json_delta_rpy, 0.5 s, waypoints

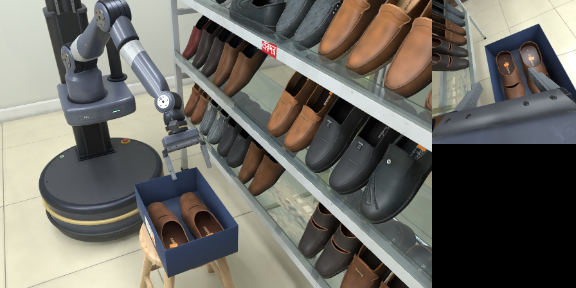R 720 199 655, 65 5 -76, -2 -100 -8, 104. Camera 1654 -138 1389, -77 35 -54, 42 91 -2

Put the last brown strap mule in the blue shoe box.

{"arm": {"position": {"x": -35.3, "y": -2.6, "z": 40.3}, "rotation": {"roll": -0.3, "pitch": 2.2, "yaw": 0.1}, "grip": 1.00}}
